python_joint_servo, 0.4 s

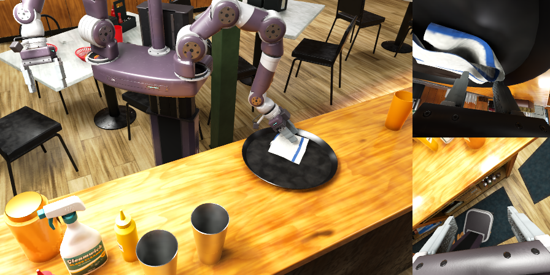R joints 22 -6 14 136 42 32 103, 338 -213 1263, 30 26 -92, 37 -92 -14, 94. L joints 110 45 52 94 -15 -57 -4, -32 586 987, -3 73 -68, -100 -4 0, 46. Torso joints 928. Camera 1067 582 1802, -74 -25 -62, -32 95 0
right.servo_j([0.378, -0.110, 0.251, 2.365, 0.734, 0.561, 1.796])
right.gripper.move(0.094)
left.servo_j([1.921, 0.791, 0.904, 1.636, -0.269, -1.001, -0.069])
left.gripper.move(0.046)
torso.move(0.928)

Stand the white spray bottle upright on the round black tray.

left.servo_j([1.918, 0.762, 0.902, 1.660, -0.266, -0.993, -0.067])
